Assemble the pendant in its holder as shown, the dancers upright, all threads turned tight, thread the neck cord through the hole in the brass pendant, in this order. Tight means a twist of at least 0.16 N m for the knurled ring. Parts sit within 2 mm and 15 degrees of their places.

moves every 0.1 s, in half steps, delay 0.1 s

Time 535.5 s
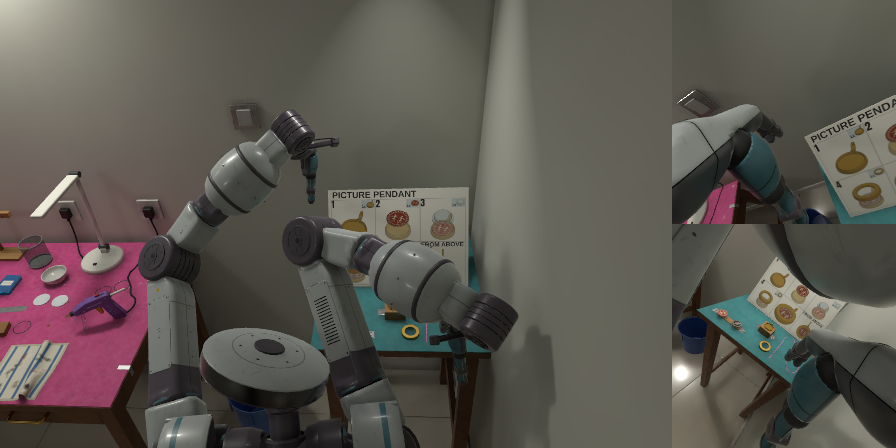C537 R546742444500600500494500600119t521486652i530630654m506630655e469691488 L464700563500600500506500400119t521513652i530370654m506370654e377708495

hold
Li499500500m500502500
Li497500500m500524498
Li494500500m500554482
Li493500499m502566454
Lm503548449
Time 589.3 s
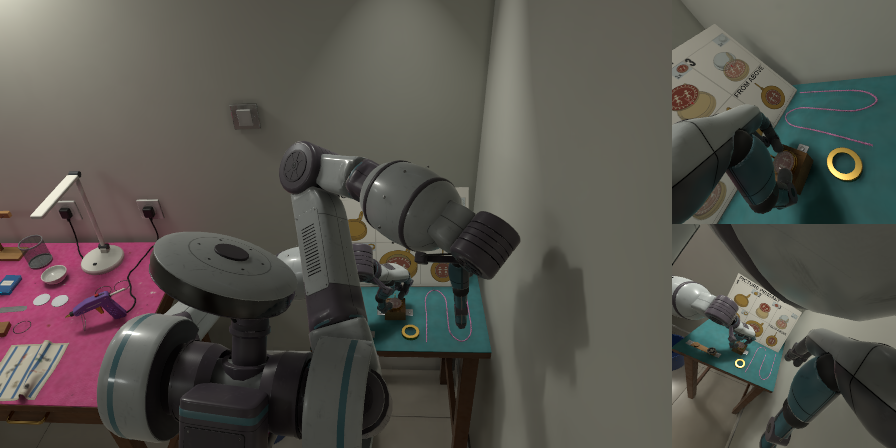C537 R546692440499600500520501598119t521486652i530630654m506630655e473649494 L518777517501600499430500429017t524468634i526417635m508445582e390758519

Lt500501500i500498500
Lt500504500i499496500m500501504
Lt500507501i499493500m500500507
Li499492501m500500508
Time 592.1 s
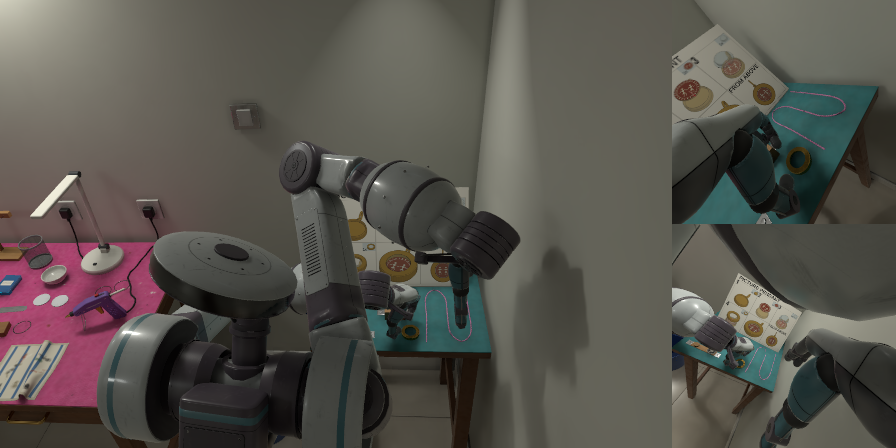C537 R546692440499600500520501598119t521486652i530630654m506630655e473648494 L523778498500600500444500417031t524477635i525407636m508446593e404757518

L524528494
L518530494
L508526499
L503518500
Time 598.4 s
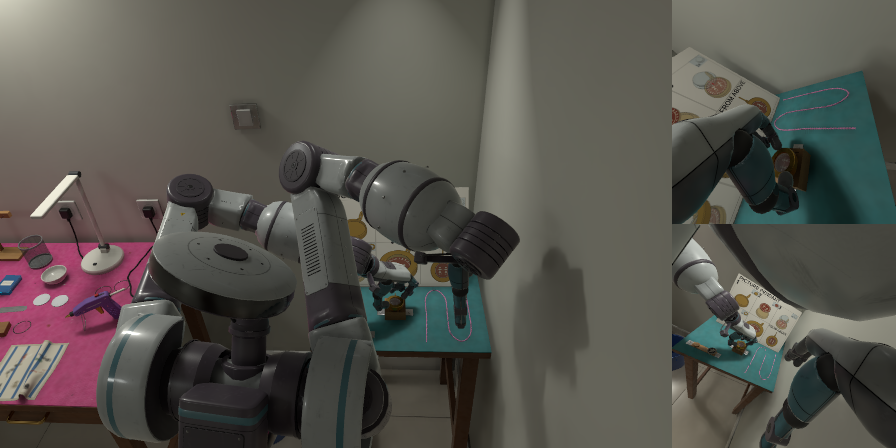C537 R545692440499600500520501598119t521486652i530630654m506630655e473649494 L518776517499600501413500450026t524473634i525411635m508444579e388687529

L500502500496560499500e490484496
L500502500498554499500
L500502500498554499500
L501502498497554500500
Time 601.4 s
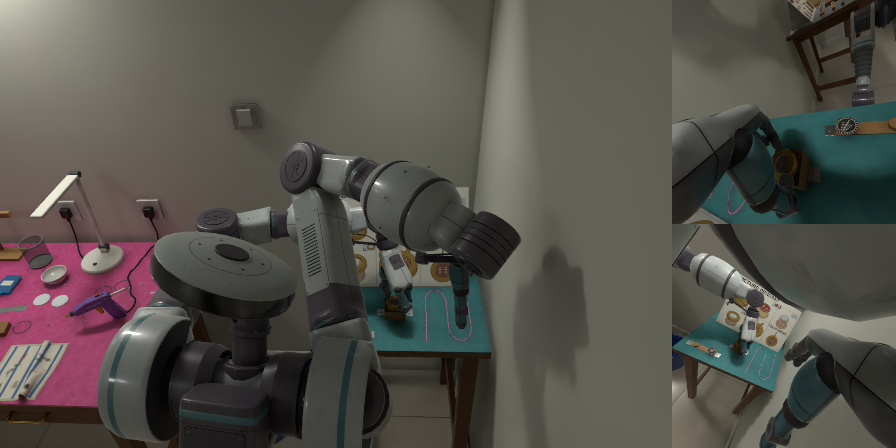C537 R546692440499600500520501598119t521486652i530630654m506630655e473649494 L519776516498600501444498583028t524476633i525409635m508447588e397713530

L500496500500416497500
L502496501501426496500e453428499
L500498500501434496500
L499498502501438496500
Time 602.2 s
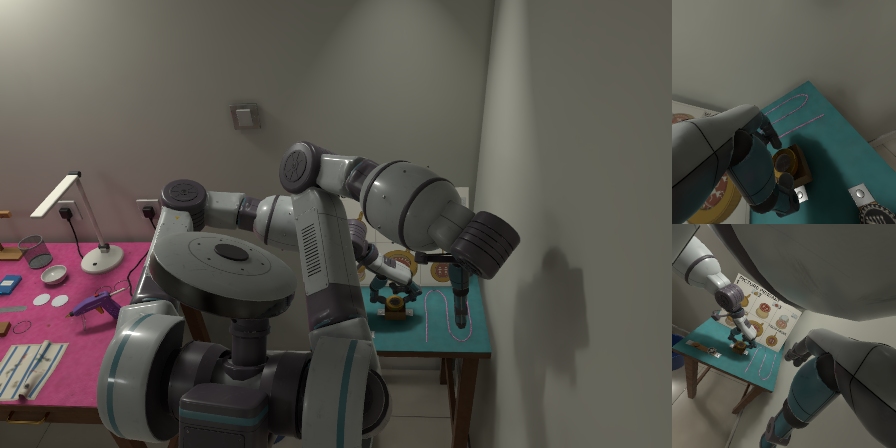C537 R546692440499600500520501598119t521486652i530630654m506630655e473648494 L518775517499600499400499496028t524475634i525409635m508446592e382692530

L499502504501434498500
L500498503503426500500
L501496498503414500500
L500498497503404500500e572508499
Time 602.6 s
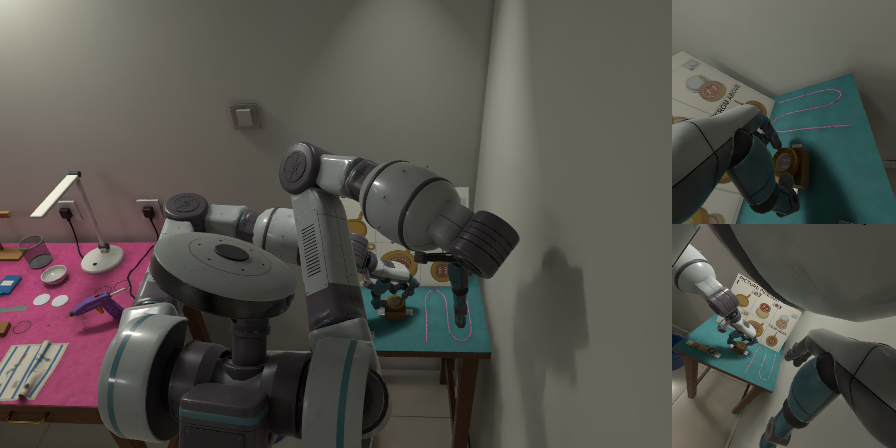C537 R545692441499600499520501598119t521486652i530630654m506630655e473649494 L518776517500600499413499451028t524475634i525409635m508446592e383702531

L501500498503392503500
L500502500503382503500e618510491
L501504498503378503500
L501502498505386504500e623510480
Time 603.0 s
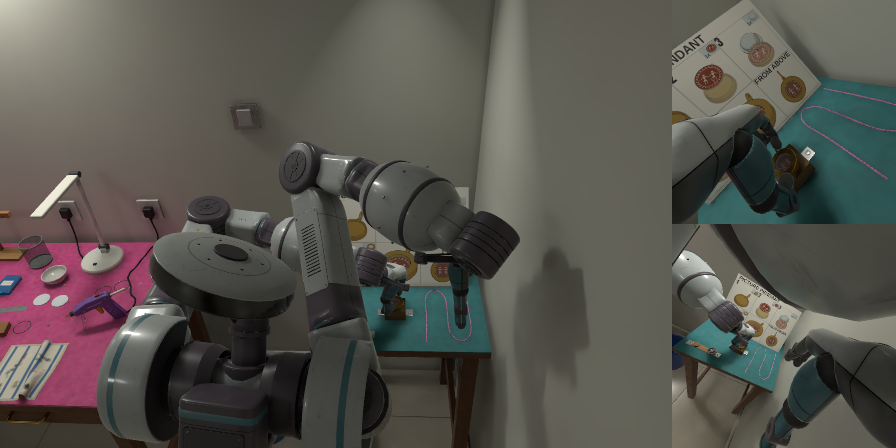C537 R545692440499600500520501598119t521486652i530630654m506630655e473649494 L518776517501600498457499410028t524475634i525409635m508446592e399705530

L501502496503408505500e610470476
L500498500503436505500e582438478
L499498502502466504500
L499498502
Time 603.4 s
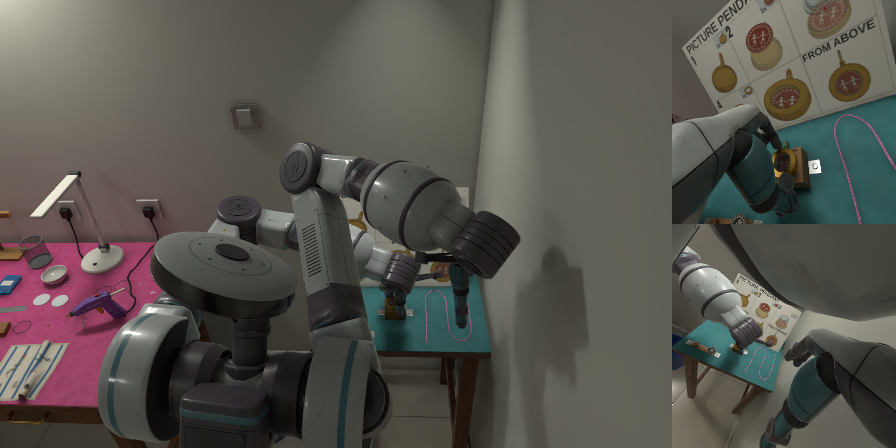C537 R546692440499600499520501598119t521486652i530630654m506630655e473649494 L518777517501600499531499405028t524475634i525409635m508446592e418702526

hold
hold
Lt500498500i500501500
Lt500499500i500505500
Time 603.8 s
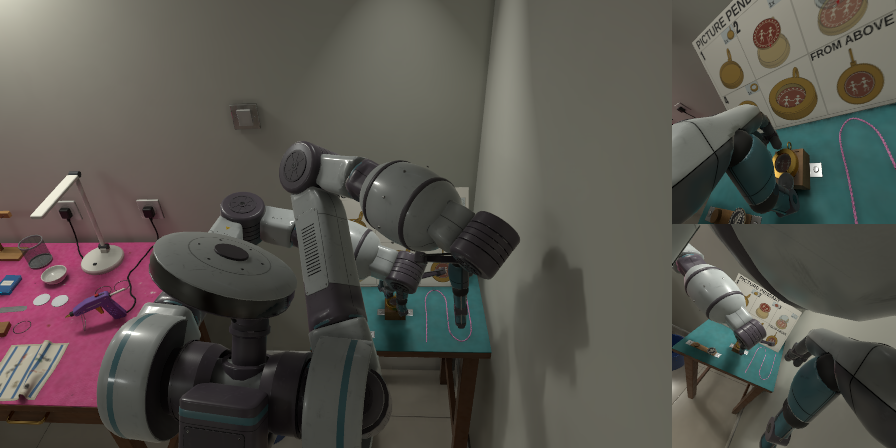C537 R545692440499600499520501598119t521486652i530630654m506630655e473649494 L518776517500600500536500407028t524475634i525409635m508446592e420701526

hold
L500500500i501505500
Lt500498499i500501499
Lt500495499i500502499m500500498
Lt500493498i500505498m500501496
Li501506498
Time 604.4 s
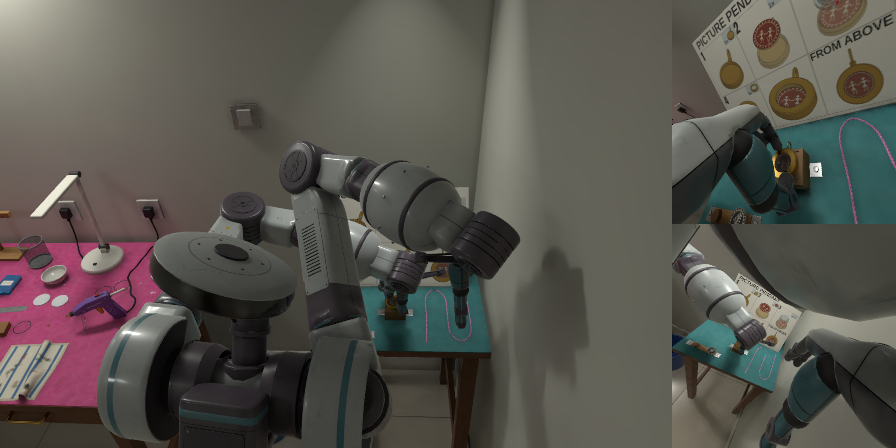C537 R546692440499600500520501598119t521486652i530630654m506630655e473649494 L518776517500600500536500407026t524475634i525412635m508446592e420701526

L500500500500502500500m500500496
L500502500500516500500m500500496
L500502500500536500500m500500496e474480506
L499502502500564500500m500500496
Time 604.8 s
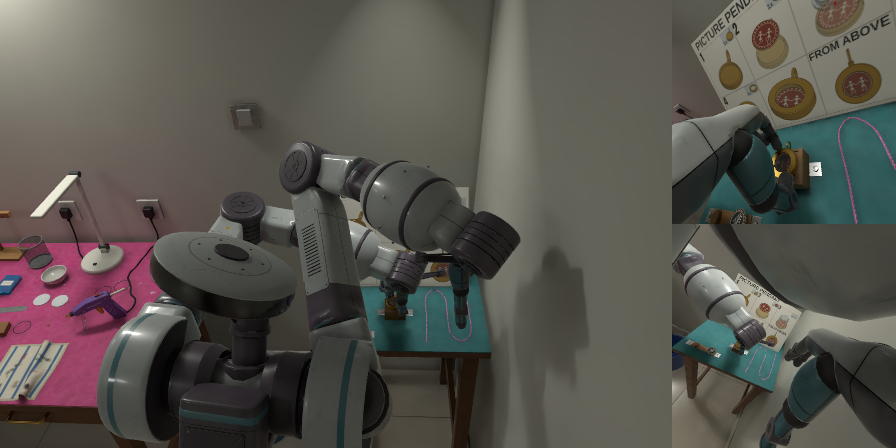C537 R546692440499600500520501598119t521486652i530630654m506630655e473649494 L518776517500600500534500406025t524474634i525411635m508446587e420700526

L500502503500590500500e418468516
L500502503498606499500m500500496e399474516
L502502501498610499500
L500502500497608497500m500499497e390494511
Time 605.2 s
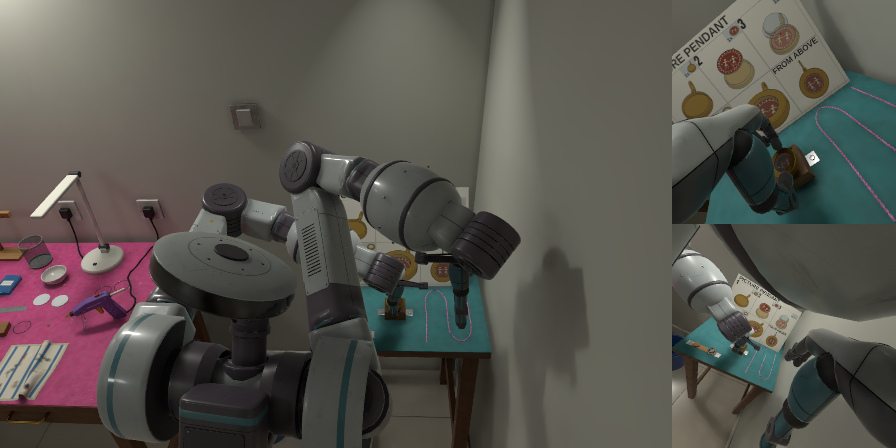C537 R546692440499600500520501598119t521486652i530630654m506630655e473648494 L518776517499600500486500401025t524473634i525411635m509446583e406694528

L500502500497606497500e400492506
L500502500497596497500
L500502500497584497500e446480498
L501502498497576497500e470466495
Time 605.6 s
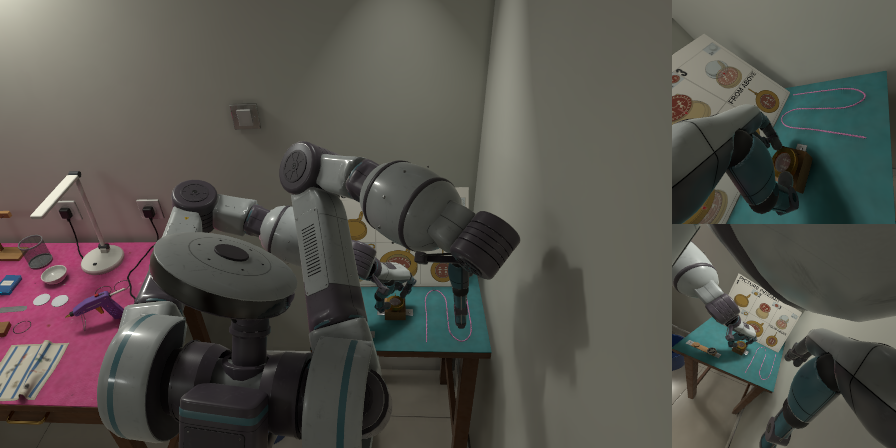C537 R545692440499600500520501598119t521486652i530630654m506630655e473649494 L518776517499600501418499442025t524473634i525411635m508445579e388692530

L501502498497568497500
L501502498497562500500
L501502498497558500500e496510502
L501502498498556499500e492544506
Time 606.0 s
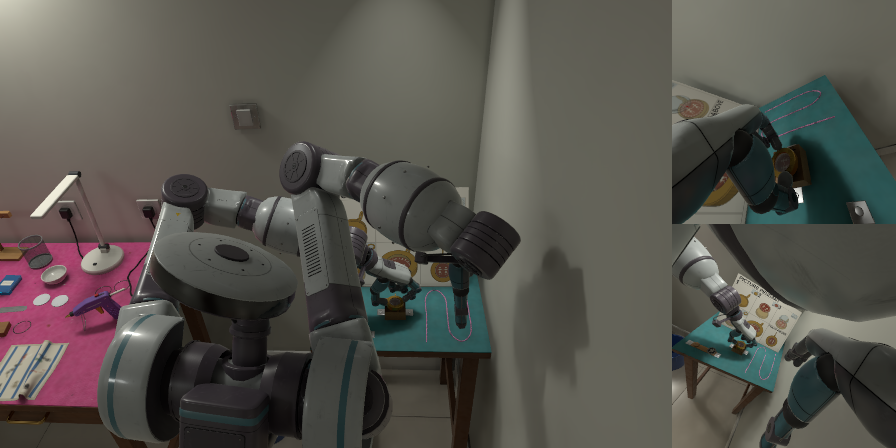C537 R546692440499600500520501598119t521486652i530630654m506630655e473649494 L518776517500600501402500482025t524473634i525411635m508445579e384687529

L501502498498558499500e491600511
L501504498497562500500e492642509
L500504497499566502500e511652502
L500504497499574502500e536640494
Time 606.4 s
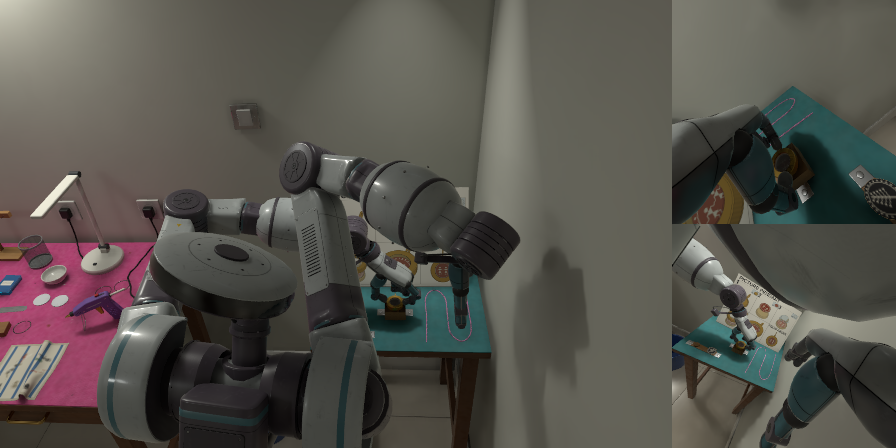C537 R545692440499600500520501598119t521486652i530630654m506630655e473649494 L519776517500600501404500527025t523473634i525411635m508445579e382703531

L500504497499586502500
L500504497500596503500
L500504497500604503500
L500504497500600503500e605506488
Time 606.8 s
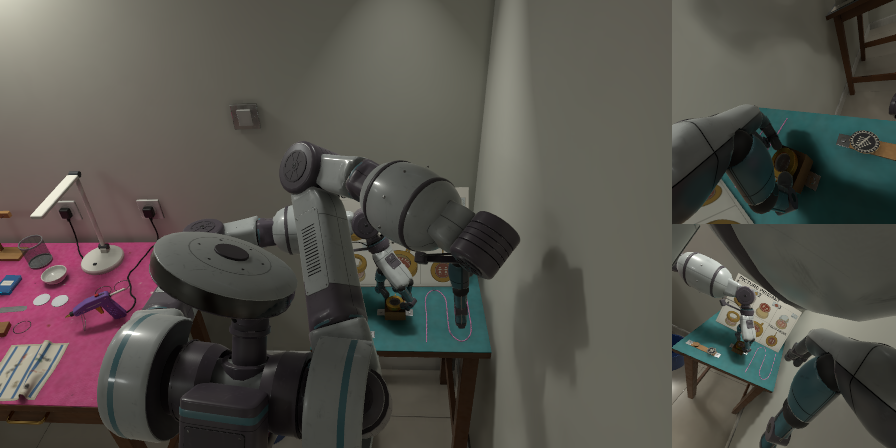C537 R546692440499600500520501598119t521486652i530630654m506630655e473649494 L519776517501600500434501575025t523473634i525411635m508445579e392723529

L498504496500580503500
L498504496502554504500
L497502497502526504500
hold
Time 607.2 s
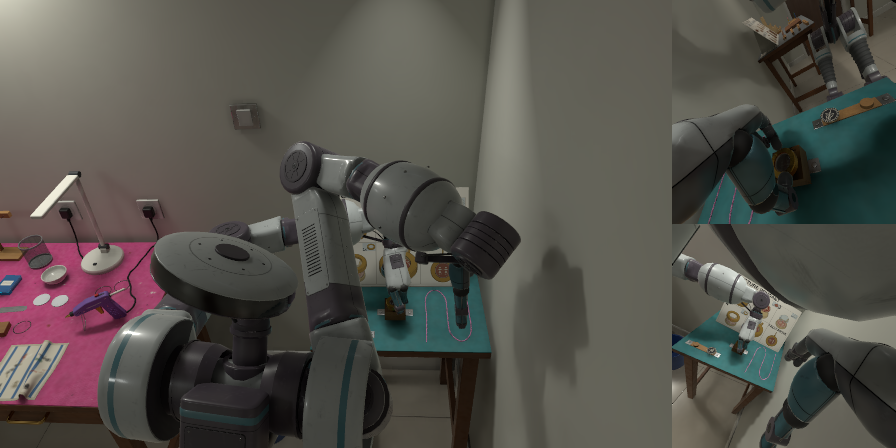C537 R546692440499600499520501598119t521486652i530630654m506630655e473649494 L519776517502600500484501599025t523474634i525411635m508445579e409724527

hold
L498504499500500503500t502495499i501506499m500499499
Lt500498499i500502499
Lt500501500i500499500m500501500
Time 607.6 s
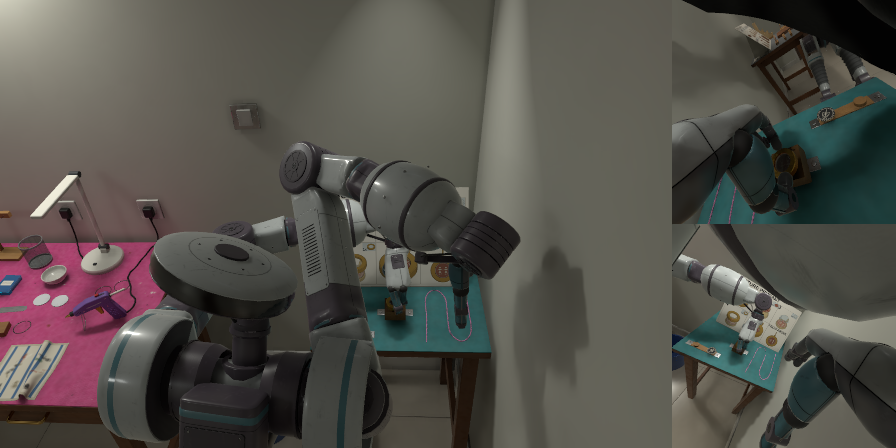C537 R546692440499600500520501598119t521486652i530630654m506630655e473649494 L519776517501600500488500599026t524474634i525411635m508445579e411724527

Lm500501501
hold
Lt500502500i500498500
hold
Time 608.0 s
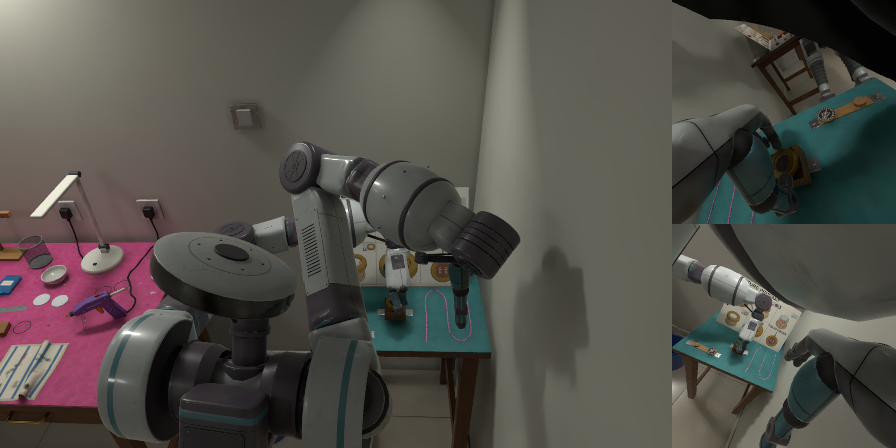C537 R546692440499600500520501598119t521486652i530630654m506630655e473649494 L519776516501600500488500599027t523475634i525411635m509445579e411724527

L498500499502482501500
L499496502502456501500e455496509
L497496503500426500500
L497496503501404498500e399494513
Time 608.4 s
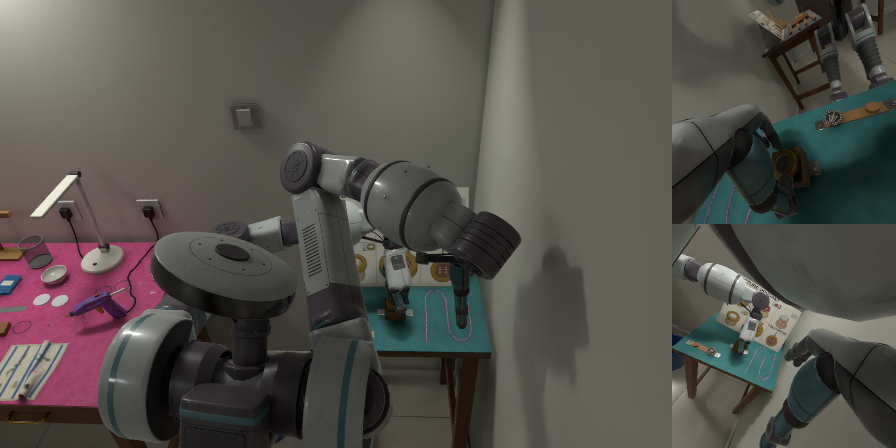C537 R546692440499600500520501598119t521486652i530630654m506630655e473649494 L519776516499600501469499595029t523477634i525409635m508445580e407724528

L497496503500398497500t501499500m500501506
L499494502500406497500m500501509e408472508
L499498502498412496500m500501509
L500496500501418496500m500499507
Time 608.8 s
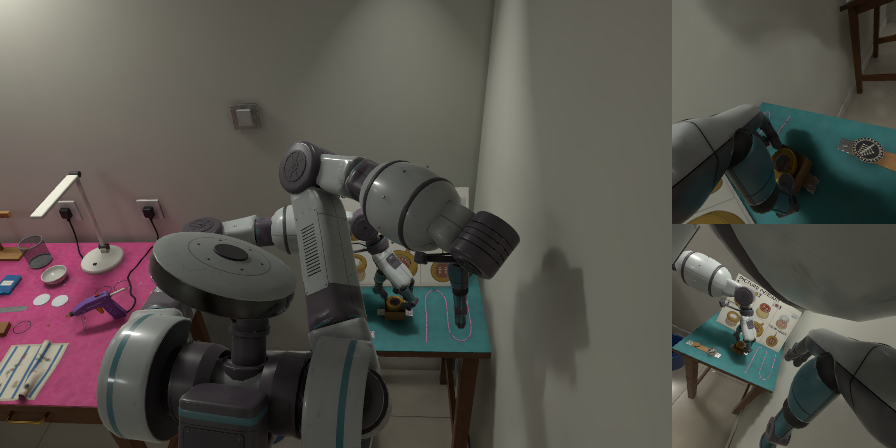C537 R545692440499600500520501598119t521486652i530630654m506630655e473649494 L518776517498600500417498556028t524476634i525409635m508446587e389721530

L499498502501424496500e451452502
L500496500501428496500m500499503e467464501
L499498502500428497500e477486499
L500500500501428498500
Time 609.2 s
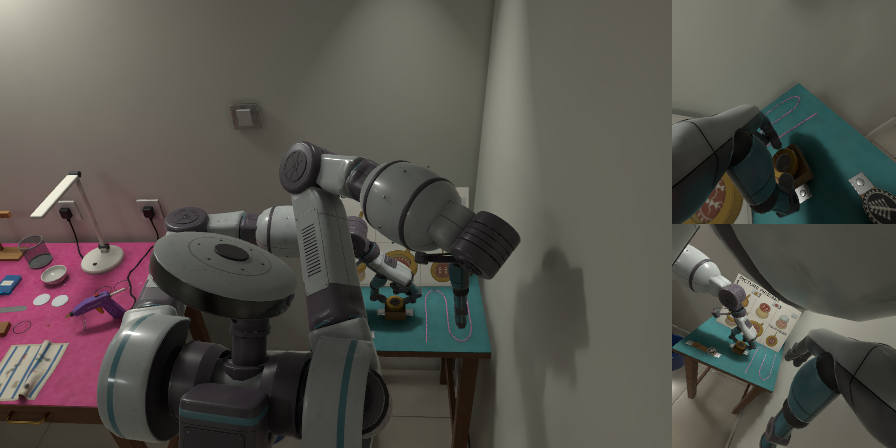C537 R546692440499600500520501598119t521486652i530630654m506630655e473649494 L518776517499600499400499507028t524476634i525409635m508445592e380713530

L499500502501426498500
L500500500503426500500
L500498500503420500500e530508502
L500498500503412500500
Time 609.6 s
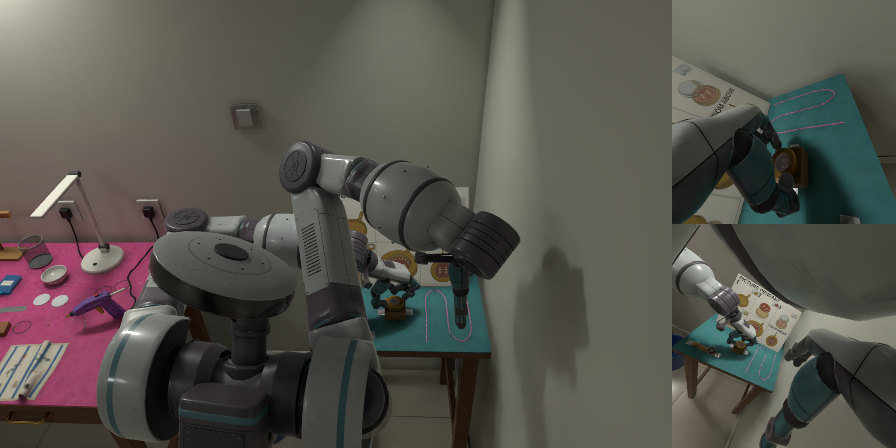C537 R546692440499600500520501598119t521486652i530630654m506630655e473648494 L518776517499600499407499464028t524476634i525409635m508445593e380713530

L500500500503402500500e571510500
L502500501504392501500
L502500501504382501500e616514491
L501502498503378503500
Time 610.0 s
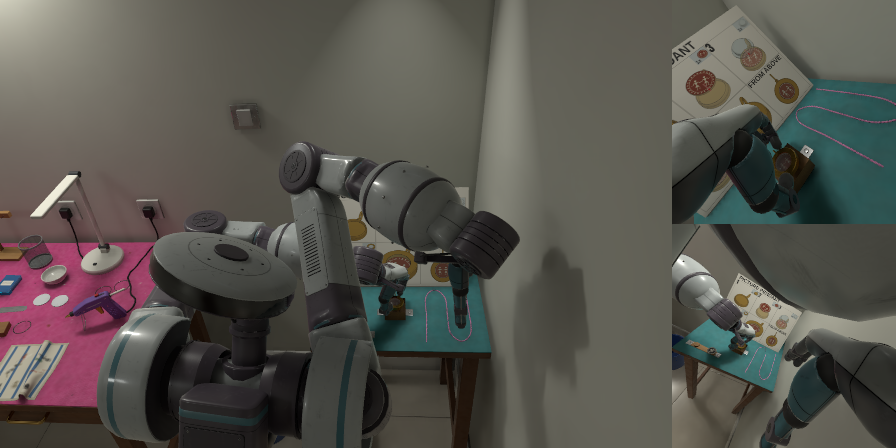C537 R545692440499600499520501598119t521486652i530630654m506630655e473649494 L518776517501600498457499410028t524476634i525409635m508445593e392716530

L501500498505386504500e625518478
L501502498505408504500e606476481
L502498501505436504500e574444487
L499498502503466503500
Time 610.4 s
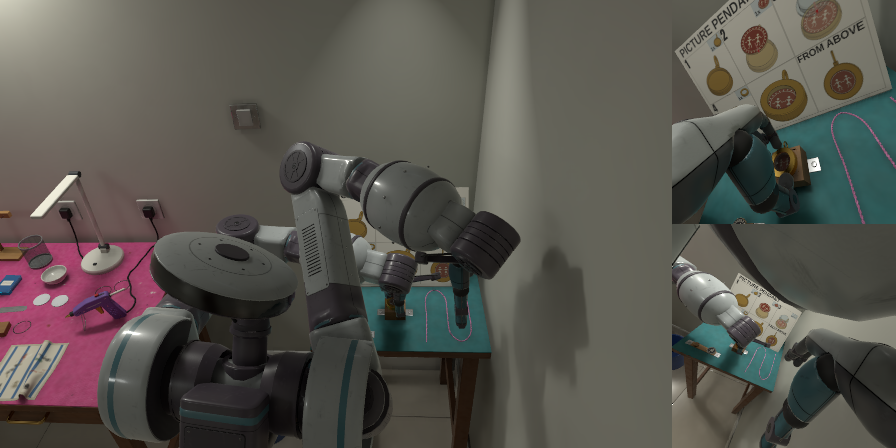C537 R546692440499600499520501598119t521486652i530630654m506630655e473649494 L518777517501600499526499404028t524476634i525409635m508445593e414719527

hold
hold
hold
Lt500498500i500501500
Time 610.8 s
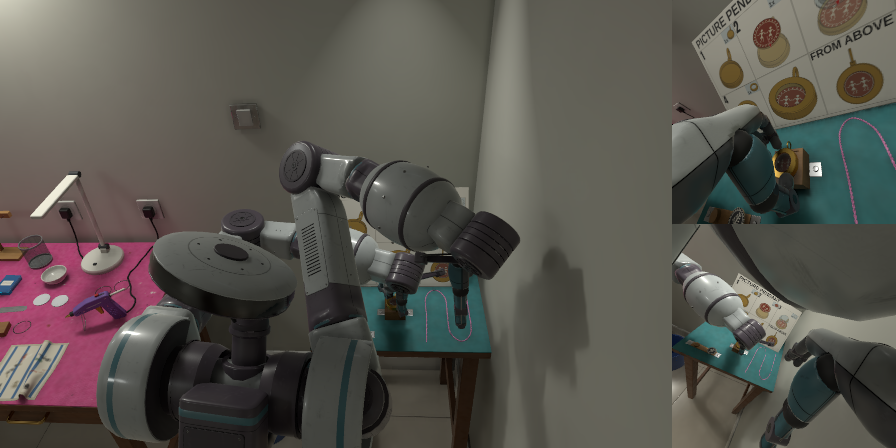C537 R545692440499600500520501598119t521486652i530630654m506630655e473649494 L518777517501600500535500406028t524476634i525409635m508445593e418714526

Lt500495500i500504500
Lt500494500i500505500
Lt500500499i501505500
L500500500t500499499i500501499
Lt500496498i500503498m500500497
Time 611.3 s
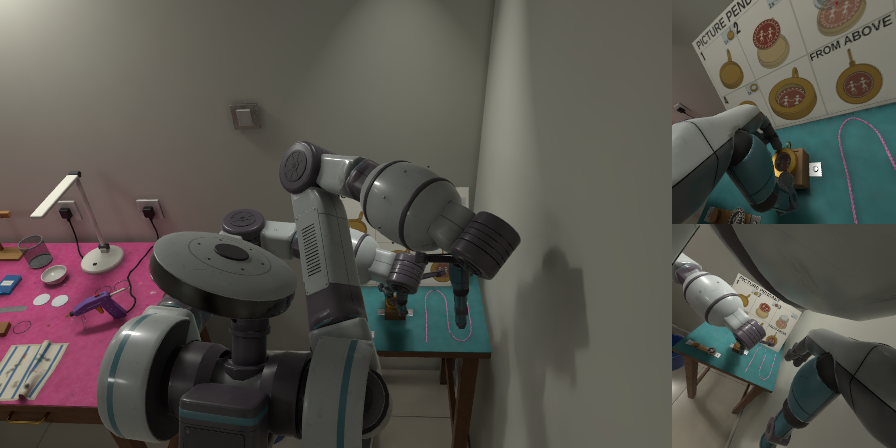C537 R546692440499600500520501598119t521486652i530630654m506630655e473648494 L518776517500600500535500406025t524474634i525411636m508445593e418714526

Li500502499m500501496e499490502
L500500500500516500500t500495499i501504499e490458505
L500500500500536500500t500495499i501505499m500500496e474438509
L500500503500566500500t500495499i501506499m500500496
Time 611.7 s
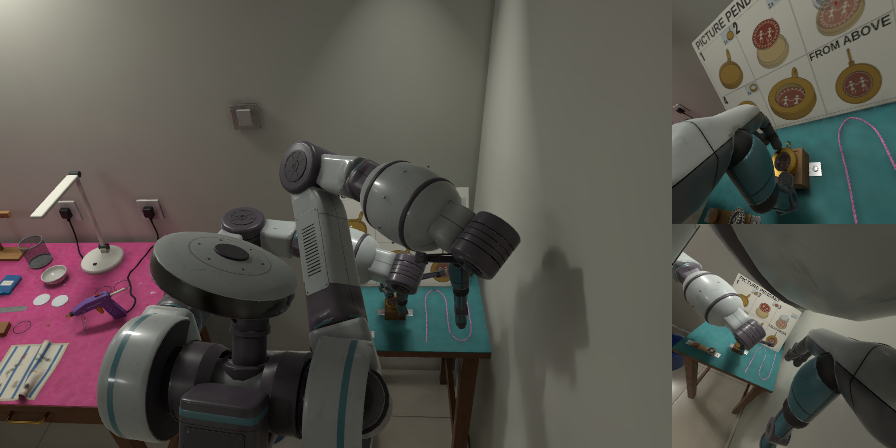C537 R546692440499600500520501598119t521486652i530630654m506630655e473649494 L518777517500600500532500405025t524473633i525411635m508446589e418711526

L500502503497590500500t501494498m500500496
L499502502497604500500m500500496
L499502502498608499500
L500502500498608499500m500500496e392494509
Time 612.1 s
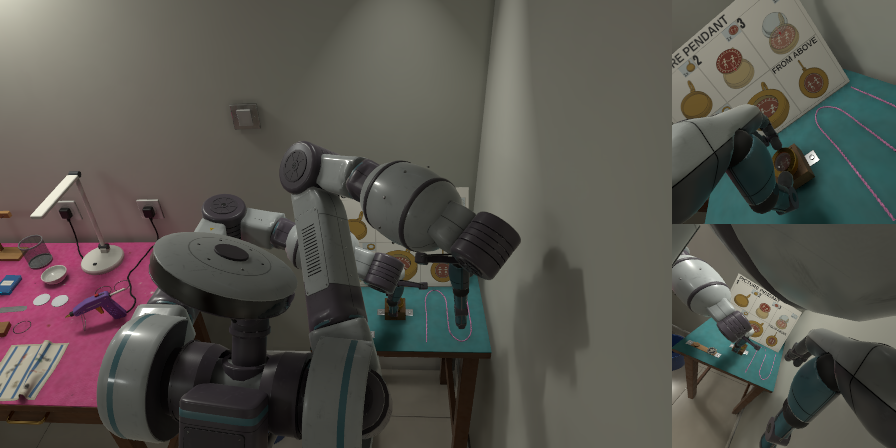C537 R545692440499600500520501598119t521486652i530630654m506630655e473649494 L518776517499600500477500403025t524473633i525411635m509446584e404703529

L500502500497606497500
L501502498497598497500m500499497e416490502
L500502500497588497500
L501502498496580499500
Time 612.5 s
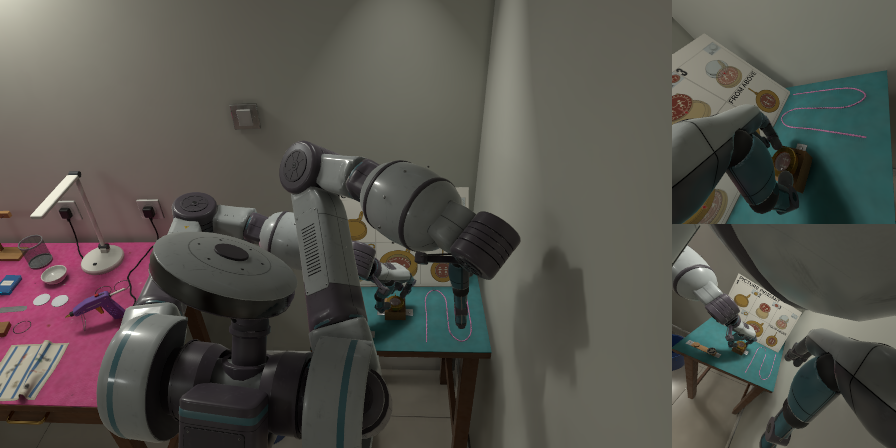C537 R545692440499600500520501598119t521486652i530630654m506630655e473649494 L518776517499600501418500442025t524473633i525410635m509446580e386701531

L501502498496574499500e474492499
L501502498496568499500
L501502498497562497500
L500502497497562500500
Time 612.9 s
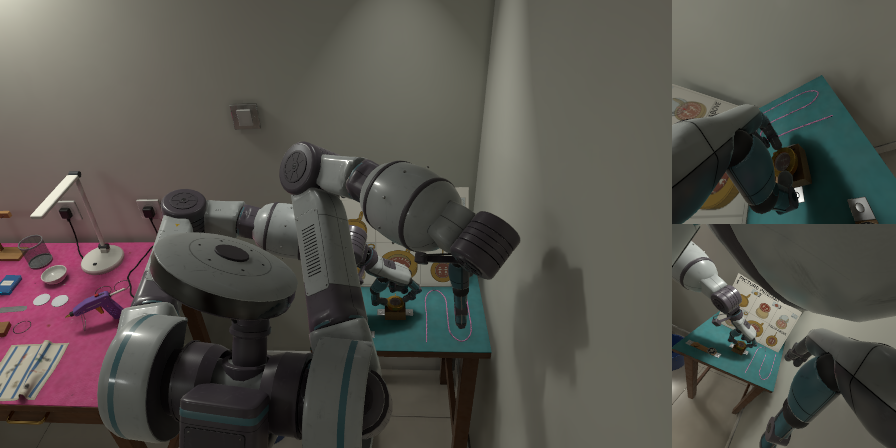C537 R546692440499600500520501598119t521486652i530630654m506630655e473649494 L518776517499600501401500485025t524473633i525410635m509445579e381699530

L500502497497564500500e510574501
L503504497499566502500e515612497
L501504496499570502500e533634492
L500504497499580502500e559610490
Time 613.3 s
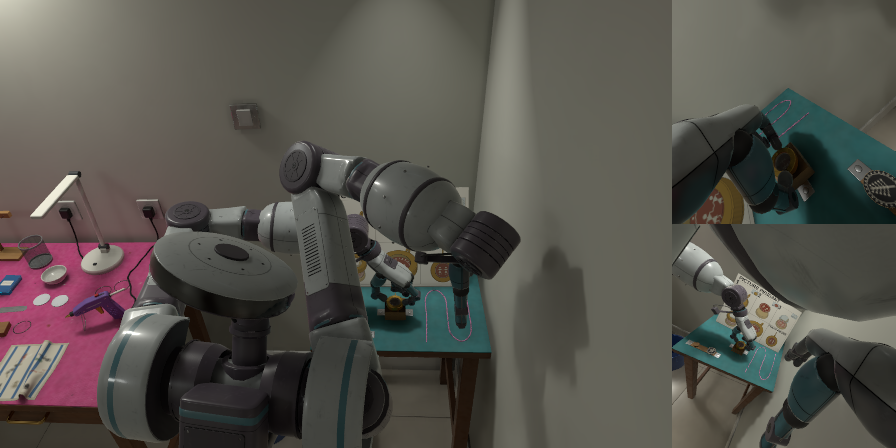C537 R546692440499600500520500598119t521486652i530630654m506630655e473648494 L519776517500600501406500534025t524473633i525410636m509445579e382712530

L500504497499592502500
L501504496499602502500
L500504494500604503500e610504489
L500504494499588504500
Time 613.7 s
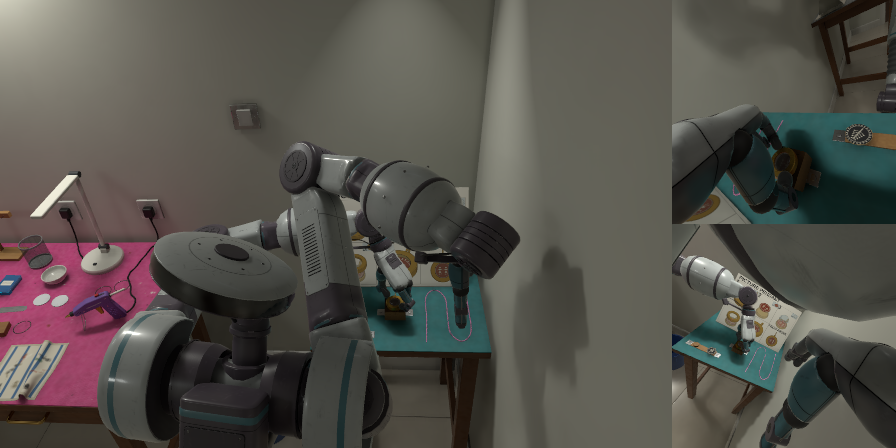C537 R546692440499600499520501598119t521486652i530630654m506630655e473649494 L519776517502600500443501582025t524473633i525410636m509445579e395727528

L498504496500566506500
L498504496502536504500
hold
L497502497500502503500
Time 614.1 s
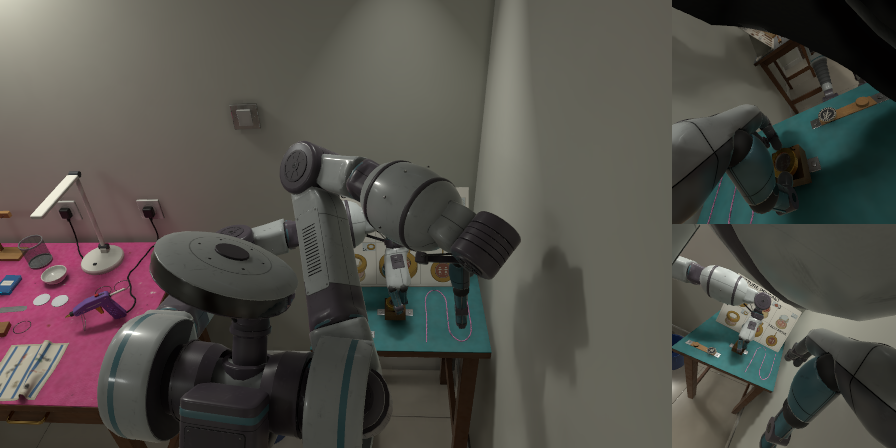C537 R546692440499600499520501598119t521486652i530630654m506630655e473649494 L519776517501600499487501599025t524473633i525411635m509445579e410727526

hold
hold
L497502497502500501500t501497499i501503499
Lt500499500i500501500
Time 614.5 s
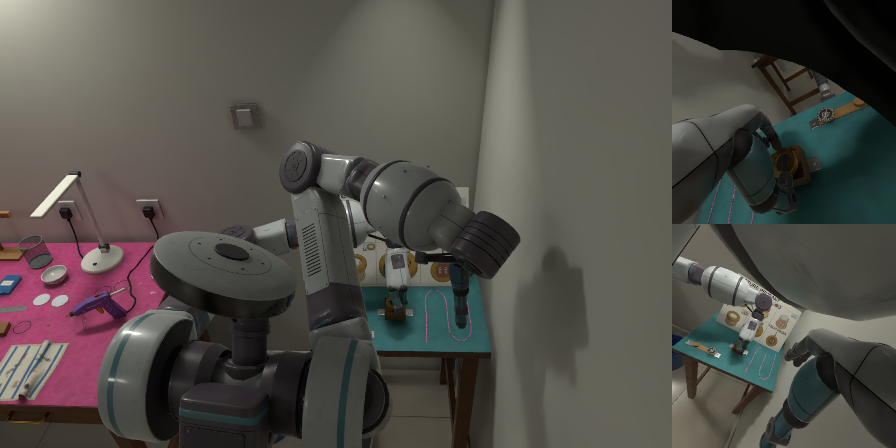C537 R546692440499600499520501598119t521486652i530630654m506630655e473649494 L519776517500600499488501599025t524473633i525411635m509445579e411727526

Lt500501500i500499500
hold
Lt501501500i500498500
Lt501502500i500498500
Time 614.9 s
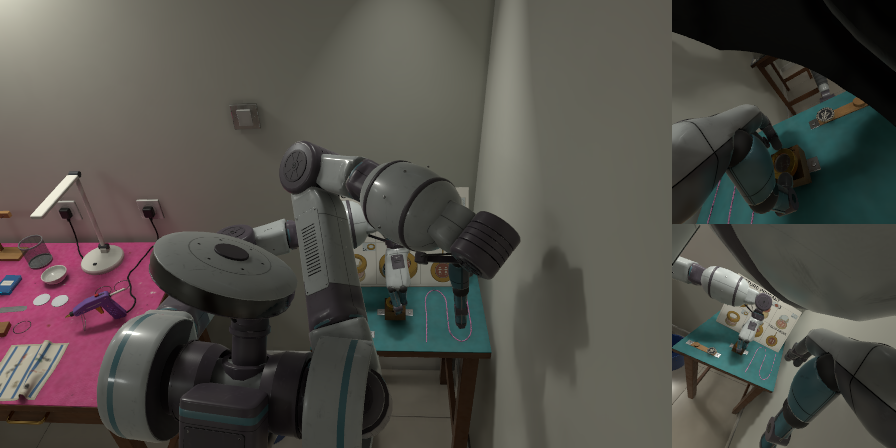C537 R546692440499600500520501598119t521486652i530630654m506630655e473649494 L519776516500600500488500599027t523475634i525411635m509445579e411727526

L500500500502488501500
L500498500500466500500e467498508
L499496502500438500500t500500499m500501505
L497496503501410498500m500501509e402500513
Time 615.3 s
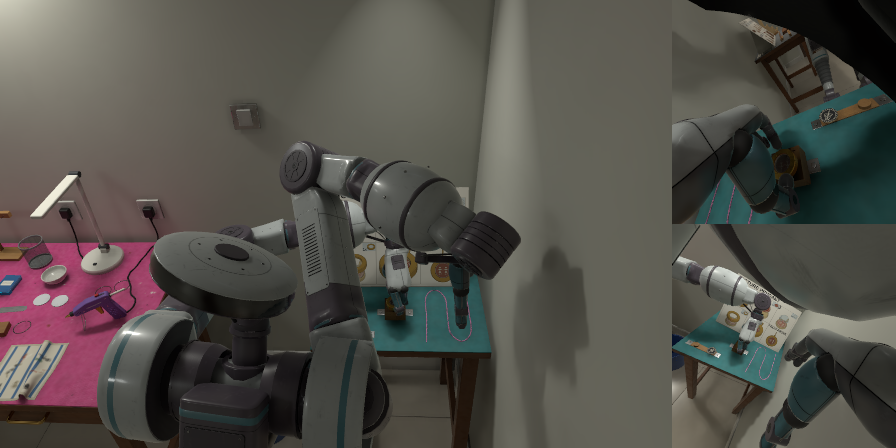C537 R546692440499600500520501598119t521486652i530630654m506630655e473649494 L519776516500600500479500598029t524476634i525409635m509445579e408726527

L497496503501396498500t500499500m500502509
L496496502500400497500m500500507e397482509
L499496502498408496500m500499505
L499496502501414496500
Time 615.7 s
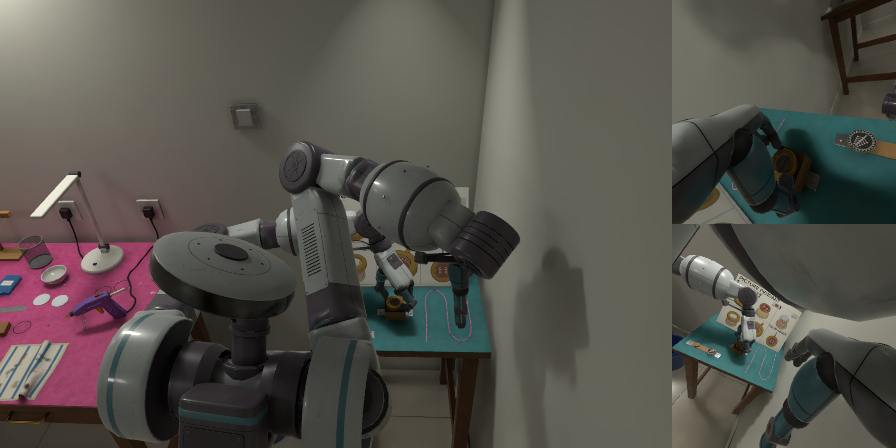C537 R545692440499600500520501598119t521486652i530630654m506630655e473649494 L518776517498600500424498565028t524476633i525409635m509447589e390725529

L500498500501420496500
L500498500501424496500m500500501e460478500
L500500500500426497500
L500498500501424498500
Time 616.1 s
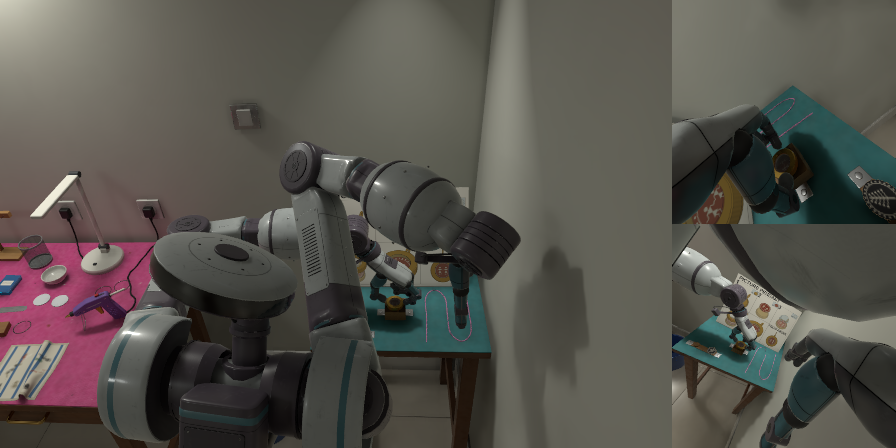C537 R546692440499600500520501598119t521486652i530630654m506630655e473649494 L518776517499600500401499515028t524475634i525409635m509445592e380719530

L499500502501424498500
L499498502503422497500
L499500502503416500500
L502498501503408500500
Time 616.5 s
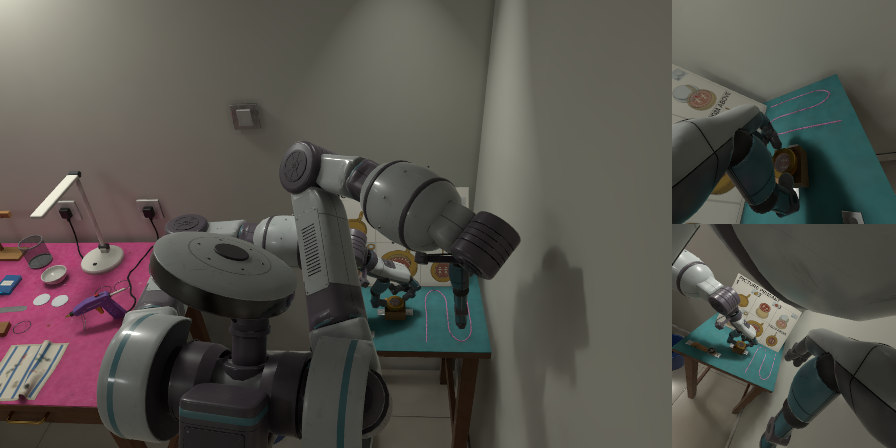C537 R546692440499600500520501598119t521486652i530630654m506630655e473649494 L518776517500600499407499463028t524475634i525409635m509446593e379718530

L503500500503398500500e584514498
L500500500504386501500
L500500500503380503500e624520488
L501502498503378503500e632528479
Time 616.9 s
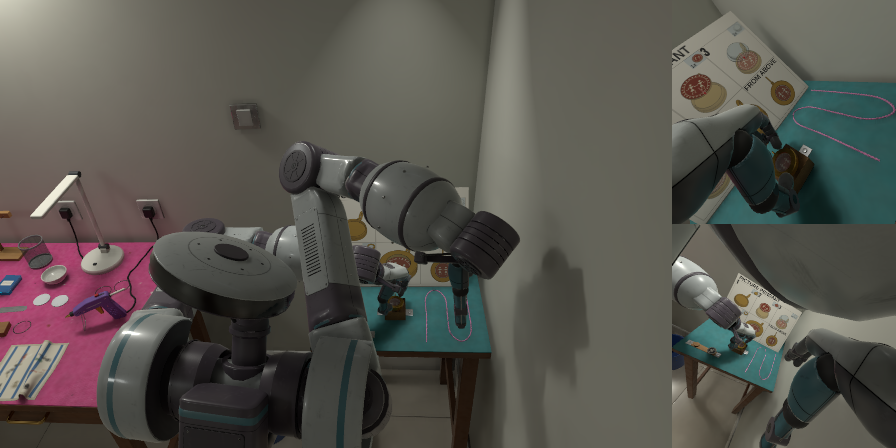C537 R545692440499600499520501598119t521486652i530630654m506630655e473649494 L518776517501600498452499413028t524475634i525409635m509446593e393723529

L501502498505390504500e622510478
L501500498505412504500e598470484
L500498500503442505500e563444494
L499496502502472504500
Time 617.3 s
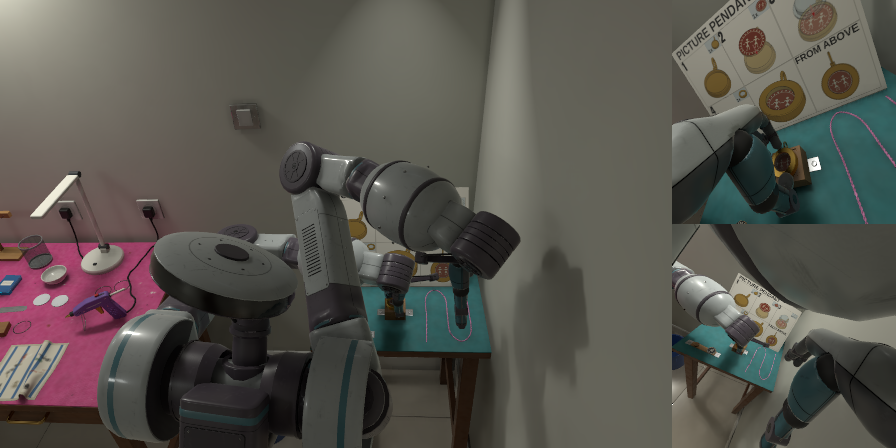C537 R546692440499600499520501598119t521486652i530630654m506630655e473649494 L518777517502600499517498402028t524475634i525409635m509446593e414725526

hold
L499500502502498501500
hold
hold
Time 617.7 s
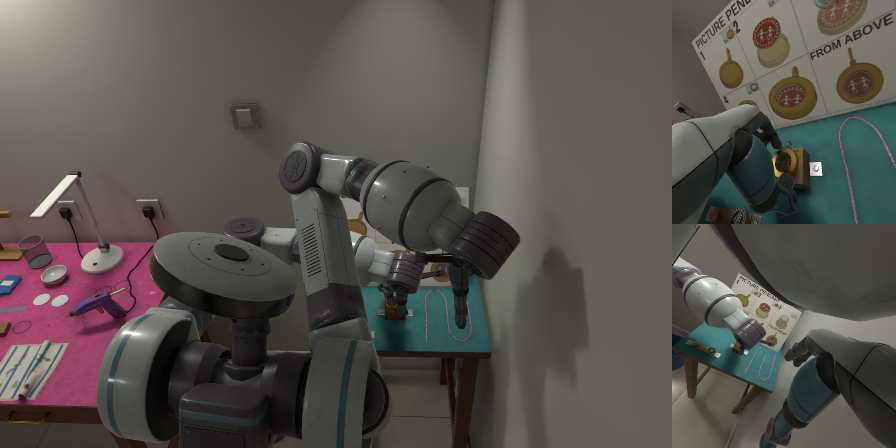C537 R546692440499600500520501598119t521486652i530630654m506630655e473649494 L518776517500600499535499406028t524475634i525409635m509446593e418720526

hold
hold
Lt500496500i500504500
Lt500494500i500505500
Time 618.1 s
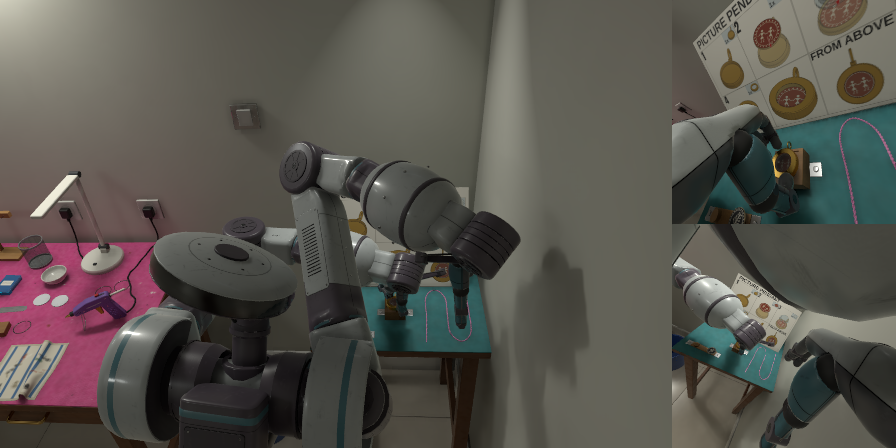C537 R546692440499600500520501598119t521486652i530630654m506630655e473649494 L518776517500600500536500407028t524475634i525409635m509446593e418720526

Lt500497500i500505500
Lt500500499i500501499
Lt500498498i500503498m500500499
Lt500495498i501505498m500501496
L501500498500512500500i501506498e493476505
L500500500500530500500m500500496e475460510
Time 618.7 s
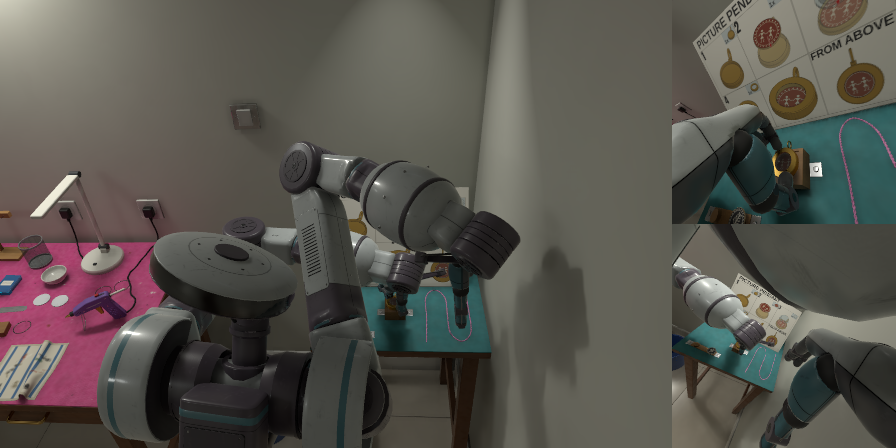C537 R546692440499600500520501598119t521486652i530630654m506630655e473649494 L518776517500600500536500407025t524474633i525411635m509446592e418720526

L502500501500556500500m500500496
L500502503497582500500m500500496e423462518
L500502500498602499500m500500496
L500502500498608499500e388472517
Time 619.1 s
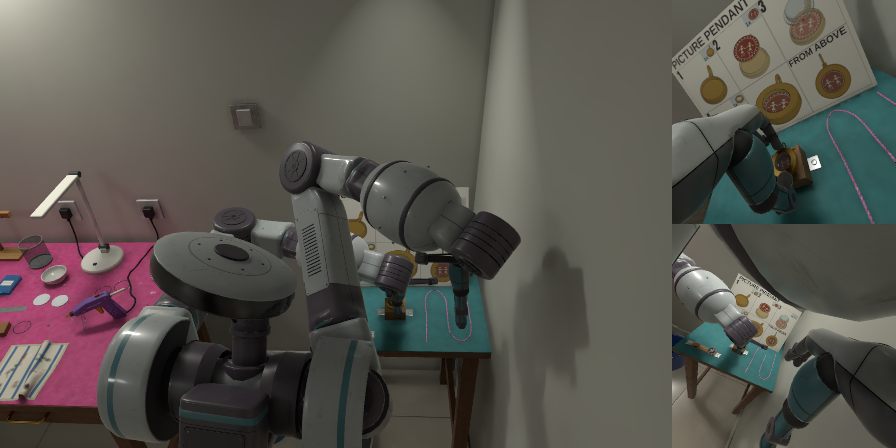C537 R546692440499600500520501598119t521486652i530630654m506630655e473649494 L518777517499600500501500400024t523473633i525411635m509446586e410712528

L500502500498608499500t501495499m500500496
L502502501498606499500e397486506
L500502500497602497500m500500497
L501502498497592497500m500499498e432488499
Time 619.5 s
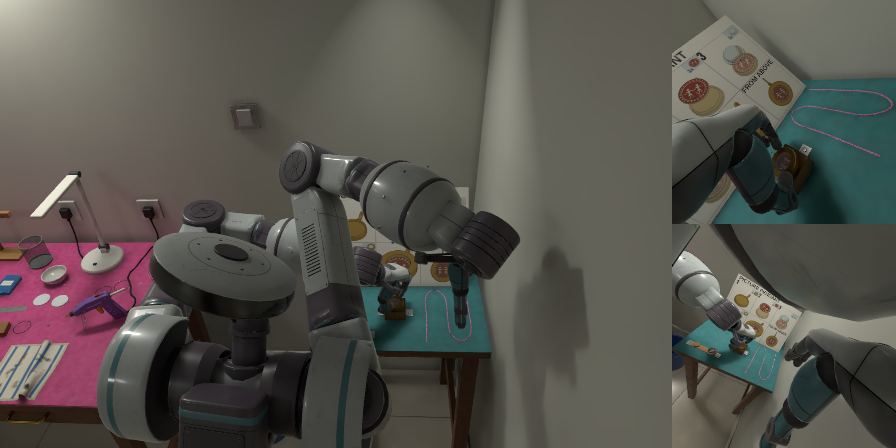C537 R545692440499600500520501598119t521486652i530630654m506630655e473649494 L518776517498600501433500426024t524473634i525411635m509446581e390707531

L500502497496582499500
L500502497496574499500m500498498
L500502497496570499500
L500502497497568497500
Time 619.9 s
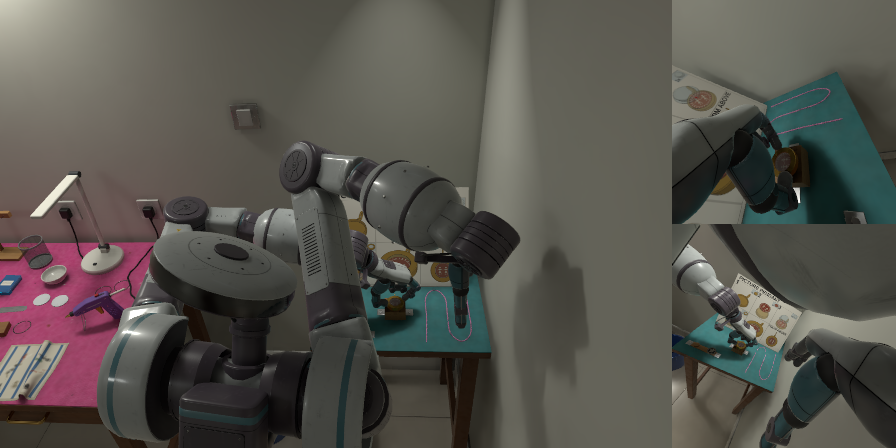C537 R546692440499600500520501598119t521486652i530630654m506630655e473648494 L518776517499600501403499476025t523473634i525411635m509445579e380704530

L500502497498566499500
L501502496497566500500
L501502496499568502500e525582498
L501502496499572502500e535610493
